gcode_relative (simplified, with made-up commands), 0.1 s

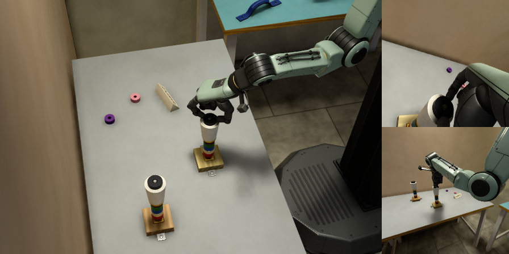R 628 56 1005, 0 0 -100, 77 -63 0, 21, tips 20 28 129, 24 83 131, 8 54 75, -14 51 67. Camera 1012 1035 2228, -20 -61 -77, -95 30 1

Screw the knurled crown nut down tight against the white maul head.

G91 G1 X-0.5 Y0.4 Z-0.5 A0.0 B0.0 C0.0 S22.0
M100 (thumb) 0.2 -1.0 0.1
M100 (index) 0.6 1.5 0.3
